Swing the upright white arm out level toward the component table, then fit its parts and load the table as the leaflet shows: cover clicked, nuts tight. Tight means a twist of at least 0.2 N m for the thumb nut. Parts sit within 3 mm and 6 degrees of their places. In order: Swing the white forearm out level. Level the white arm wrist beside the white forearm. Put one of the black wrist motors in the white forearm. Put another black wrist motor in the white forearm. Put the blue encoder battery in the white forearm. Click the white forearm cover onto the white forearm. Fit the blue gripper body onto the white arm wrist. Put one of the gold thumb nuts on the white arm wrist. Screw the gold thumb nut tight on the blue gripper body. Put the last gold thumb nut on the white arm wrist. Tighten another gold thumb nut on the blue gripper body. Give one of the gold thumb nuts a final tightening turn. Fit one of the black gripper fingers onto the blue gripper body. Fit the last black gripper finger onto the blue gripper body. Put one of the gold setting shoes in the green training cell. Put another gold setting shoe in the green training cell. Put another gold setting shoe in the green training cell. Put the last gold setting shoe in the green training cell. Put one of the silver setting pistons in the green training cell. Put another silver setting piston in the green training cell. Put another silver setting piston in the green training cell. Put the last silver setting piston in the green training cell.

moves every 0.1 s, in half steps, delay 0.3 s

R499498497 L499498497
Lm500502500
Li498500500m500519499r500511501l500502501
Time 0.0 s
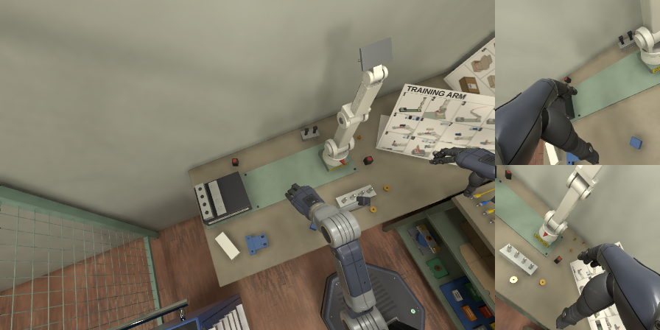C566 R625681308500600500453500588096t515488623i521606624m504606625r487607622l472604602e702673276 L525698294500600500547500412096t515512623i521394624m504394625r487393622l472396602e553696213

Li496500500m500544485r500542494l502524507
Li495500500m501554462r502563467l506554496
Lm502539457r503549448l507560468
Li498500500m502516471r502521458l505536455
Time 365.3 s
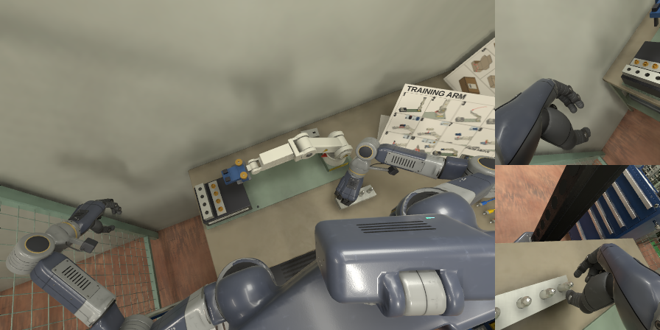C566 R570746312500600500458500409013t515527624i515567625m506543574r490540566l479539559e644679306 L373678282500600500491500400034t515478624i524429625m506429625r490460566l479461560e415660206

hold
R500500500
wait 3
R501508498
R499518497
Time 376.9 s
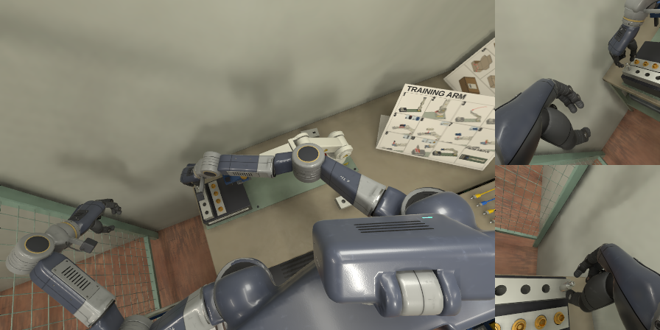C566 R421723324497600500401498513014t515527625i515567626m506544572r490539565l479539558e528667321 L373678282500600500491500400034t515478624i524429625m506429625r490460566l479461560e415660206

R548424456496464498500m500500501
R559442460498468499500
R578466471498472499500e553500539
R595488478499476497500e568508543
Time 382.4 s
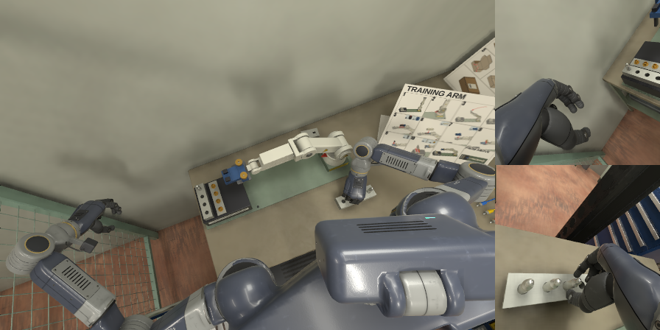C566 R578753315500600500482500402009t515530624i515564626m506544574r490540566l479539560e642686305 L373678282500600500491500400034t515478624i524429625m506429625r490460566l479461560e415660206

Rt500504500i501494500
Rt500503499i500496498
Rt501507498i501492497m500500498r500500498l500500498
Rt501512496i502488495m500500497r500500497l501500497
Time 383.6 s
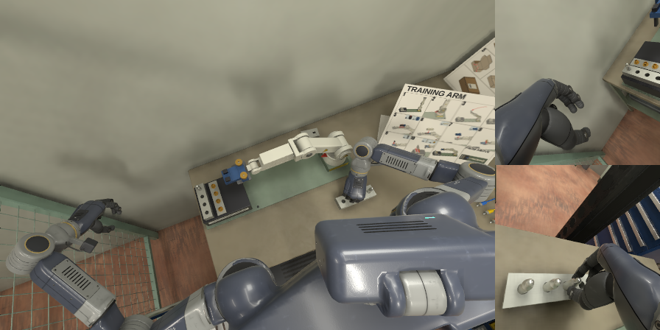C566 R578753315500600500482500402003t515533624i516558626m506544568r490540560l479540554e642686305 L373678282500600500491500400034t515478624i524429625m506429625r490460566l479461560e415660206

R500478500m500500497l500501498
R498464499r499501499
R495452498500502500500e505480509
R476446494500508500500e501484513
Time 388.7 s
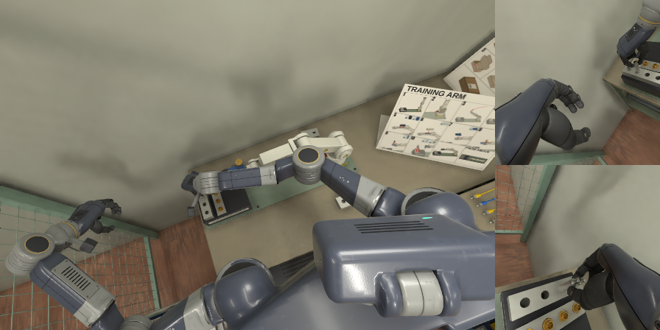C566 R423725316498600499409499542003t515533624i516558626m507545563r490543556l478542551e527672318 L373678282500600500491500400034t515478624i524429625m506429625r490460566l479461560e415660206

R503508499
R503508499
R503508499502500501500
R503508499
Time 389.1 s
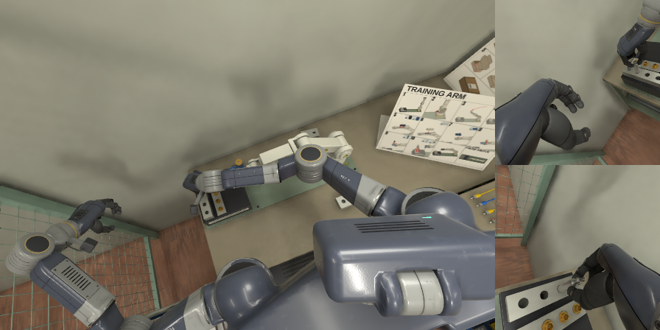C566 R423727317496600498409497542003t515533624i516558626m507545563r490543556l478542551e528674319 L373678282500600500491500400034t515478624i524429625m506429625r490460566l479461560e415660206

R503508497
R505508498
R503508497
R503508499
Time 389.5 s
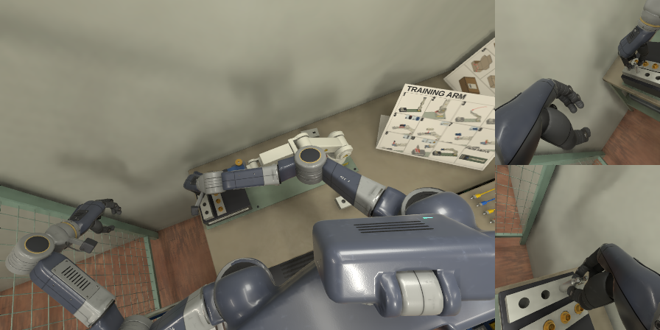C566 R423729317496600499409497542003t515533624i516558626m507545563r490543556l478542551e528675318 L373678282500600500491500400034t515478624i524429625m506429625r490460566l479461560e415660206

R503508499
R503508499
R503508497
R503508497
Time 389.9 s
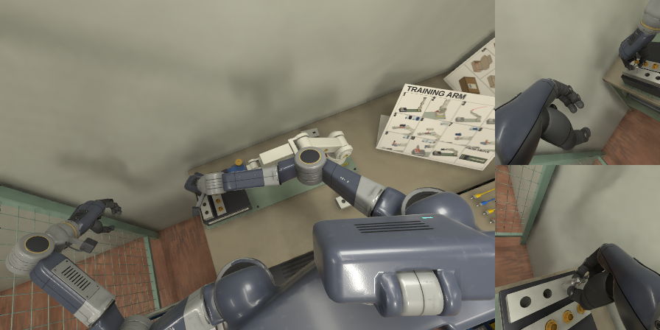C566 R423731317496600499409497542003t515533624i516558626m507545563r490543556l478542551e528676318 L373678282500600500491500400034t515478624i524429625m506429625r490460566l479461560e415660206

R503506499
R503502499
hold
hold
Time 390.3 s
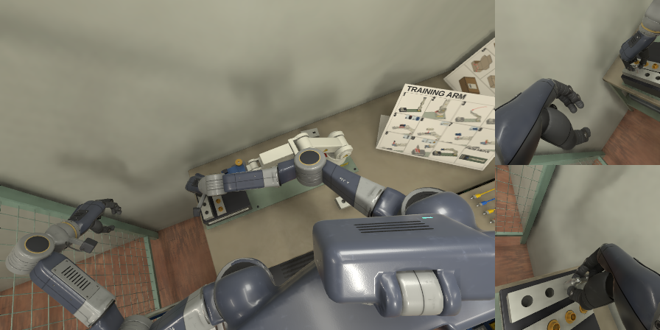C566 R423733317496600499409497542003t515533624i516558626m507545563r490543556l478542551e528677318 L373678282500600500491500400034t515478624i524429625m506429625r490460566l479461560e415660206

hold
R504500500t500506499i501494498
Rt500499500i500499500
Rt500499500i500502500
Rt500498500i500503500
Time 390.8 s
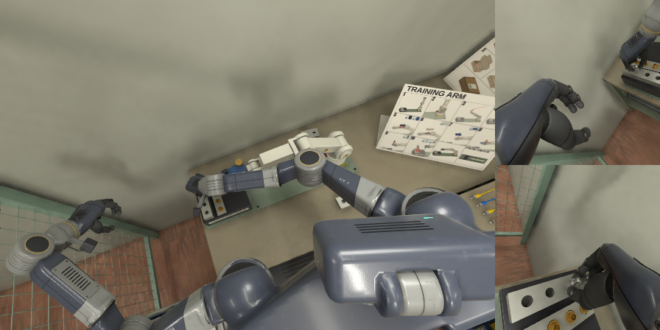C566 R423734317496600499409497542003t515534624i516558626m507545563r490543556l478542551e528677317 L373678282500600500491500400034t515478624i524429625m506429625r490460566l479461560e415660206

Rt500497500i499504500
Rt500495500i499507500m500500502r500499502l500499501
Rt500497500m500498506r500496504l501498505
Ri500503500m500499504r500499505l500499503
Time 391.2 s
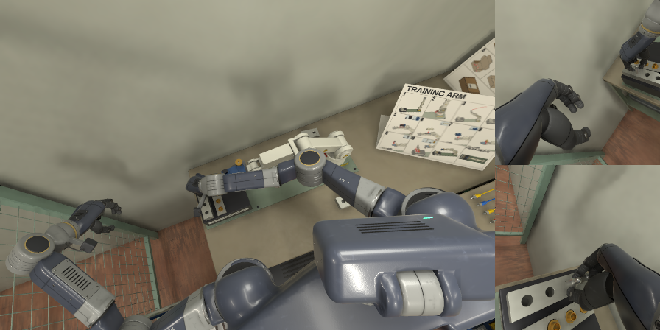C566 R423734317496600499409497542007t515531624i516561626m507545563r490543556l478542551e528677318 L373678282500600500491500400034t515478624i524429625m506429625r490460566l479461560e415660206

Rm500499506r500499503l501498503
Rm500500505r500501504l501498503
R503492499m500500505
R503482499r500501503
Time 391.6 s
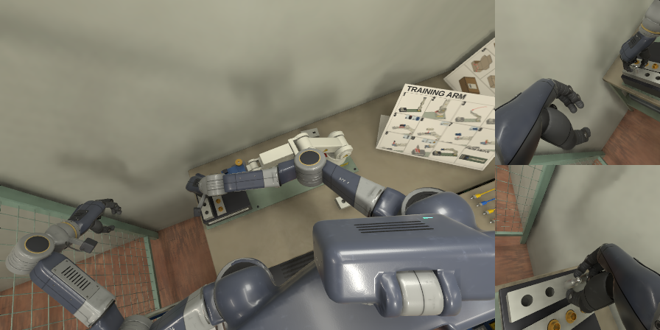C566 R423734317496600499409497542013t515528624i515567626m507544567r490541560l478540555e528677318 L373678282500600500491500400034t515478624i524429625m506429625r490460566l479461560e415660206

R503468497500498500500t500499500m499500502r500500502l500500502
R506450496501494498500
R509438495505488498500r500499501e501468513
R512432492508480497500r500499501l500501501e503464517
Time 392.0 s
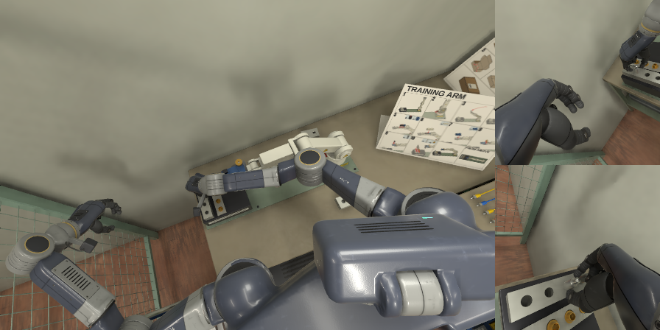C566 R423732317496600499409497542013t515527624i515567626m507543573r490542564l479538558e528676318 L373678282500600500491500400034t515478624i524429625m506429625r490460566l479461560e415660206

R516432488511472496500e503466517
R518430488511466496500
R525434487511466496500
R537444486510468498500
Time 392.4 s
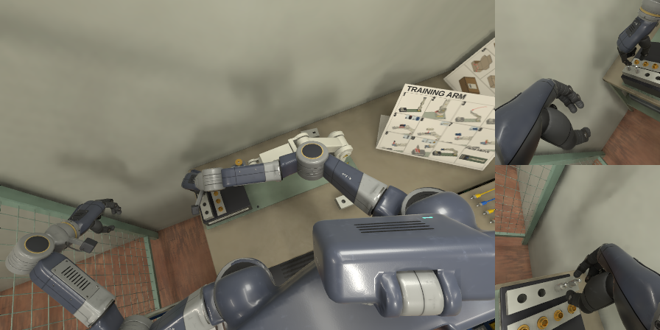C566 R425718316498600503405497531013t515527624i515567626m506543574r490541566l479539560e530669322 L373678282500600500491500400034t515478624i524429625m506429625r490460566l479461560e415660206

R556462481507470499500
R580482478501474498500
R596496475496476498500e572520545
R606504473496478500500e579520544
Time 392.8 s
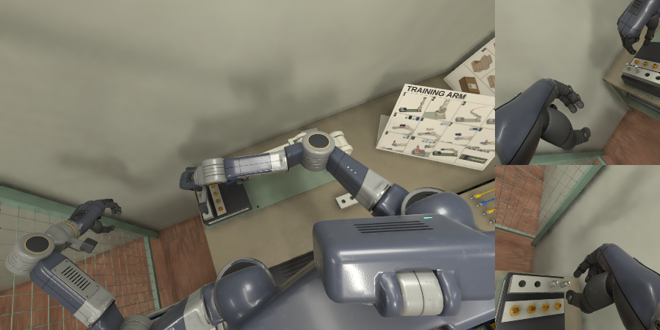C566 R431705313498599510400497506013t515527624i515567626m506543574r490540566l478539560e536666329 L373678282500600500491500400034t515478624i524429625m506429625r490460566l479461560e415660206

R609508472495480498500
R610510470495478498500
R609508472495478498500
R609510472495478498500e585524516
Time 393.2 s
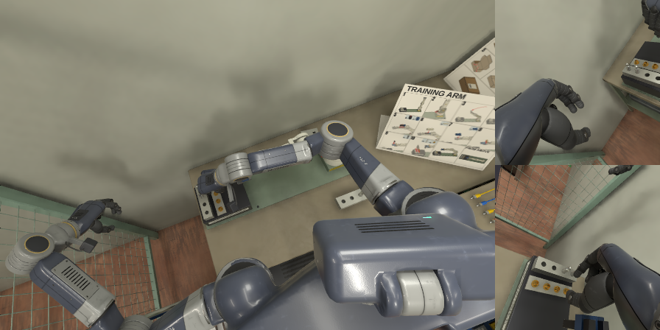C566 R449704309496599509401497490013t515527624i515567626m506543574r490540566l478539560e548669336 L373678282500600500491500400034t515478624i524429625m506429625r490460566l479461560e415660206

R609510472495478496500e585520511
R609508472495478496500e585522505
R609510472495480496500e586524499
R609510472495480496500e589526491
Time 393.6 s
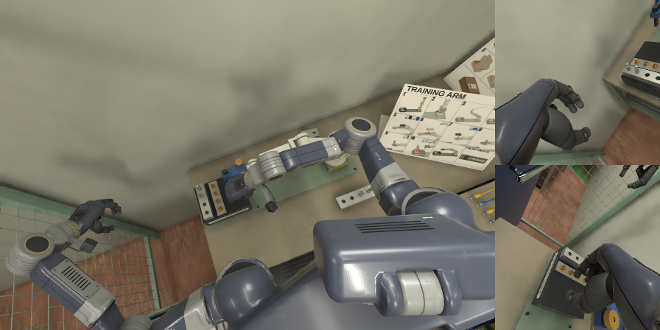C566 R475707302496600505404497472013t515527624i515567626m506543574r490540566l478539560e572676342 L373678282500600500491500400034t515478624i524429625m506429625r490460566l479461560e415660206

R609512476495478496500e594524485
R608514484495478496500e598522476
R606522499495478496500e606524464
R604530513495478496500e607524451
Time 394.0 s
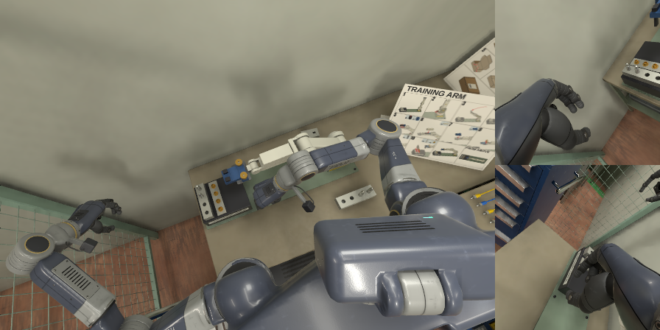C566 R498709297497600502410498457013t515527624i515567626m506543574r490540566l478539560e592682340 L373678282500600500491500400034t515478624i524429625m506429625r490460566l479461560e415660206

R604534522497478497500e607522440
R602534526497476497500e602516433
R602534526497476497500e591510427
R603536528499478497500e582504423
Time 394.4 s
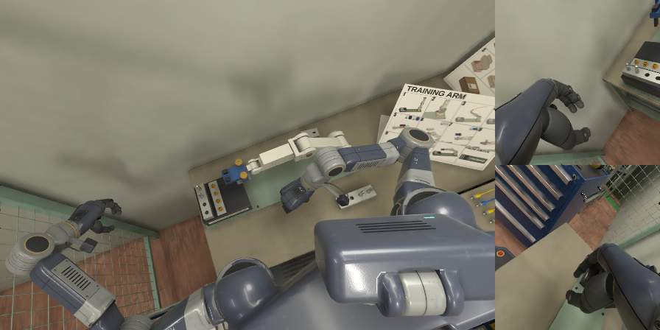C566 R521714298499600500418499443013t515527624i515567626m506543574r490540566l478539560e616687330 L373678282500600500491500400034t515478624i524429625m506429625r490460566l479461560e415660206

R603536528499478497500e572498427
R602536527497478497500e560492433
R602538527497478497500e550486437
R601542529499478497500e541484442
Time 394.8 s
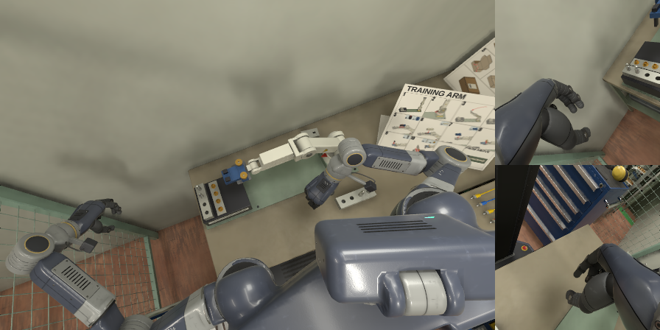C566 R543721304499600499429499429013t515527624i515567626m506543574r490540566l478539560e635688313 L373678282500600500491500400034t515478624i524429625m506429625r490460566l479461560e415660206

R598548530501478498500e533486449
R594554530501480498500e526490457
R588558533503480499500e517492466
R585558531502482501500e511492476
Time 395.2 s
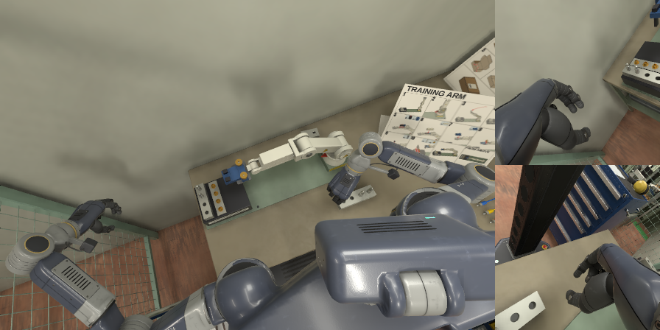C566 R562729309500600498440499420013t515527624i515567626m506543574r490540566l478539560e643686302 L373678282500600500491500400034t515478624i524429625m506429625r490460566l479461560e415660206

R570548524502486501500
R549534517502490501500
R528518510501494498500
R512508503501496498500
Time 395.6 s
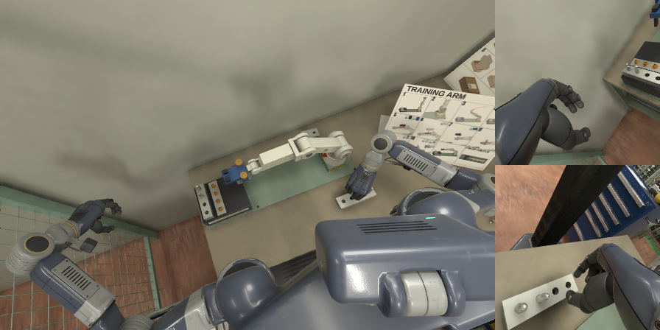C566 R581741316500600499453499412013t515527624i515567626m506543574r490540566l478539560e647684293 L373678282500600500491500400034t515478624i524429625m506429625r490460566l479461560e415660206

hold
hold
hold
hold
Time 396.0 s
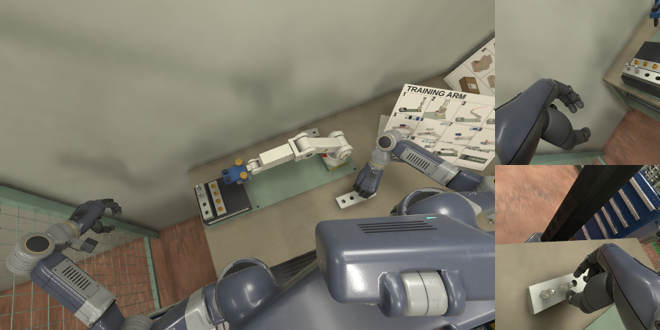C566 R588746319500600500458500409013t515527624i515567626m506543574r490540566l478539560e648684292 L373678282500600500491500400034t515478624i524429625m506429625r490460566l479461560e415660206

hold
R500500500
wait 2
R501500498
hold
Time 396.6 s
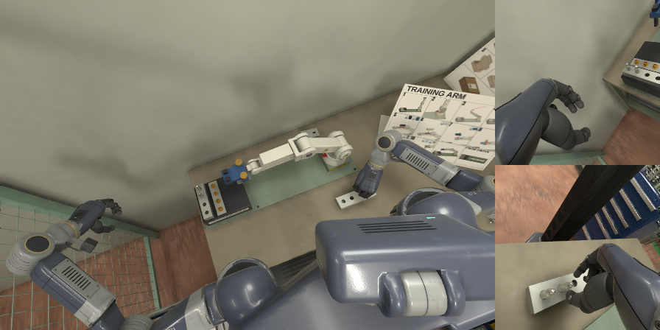C566 R587746319500600500458500409013t515527624i515567626m506543574r490540566l478539560e648684292 L373678282500600500491500400034t515478624i524429625m506429625r490460566l479461560e415660206

hold
R501508498
R499516497
R499524497
R501528498
R501524498
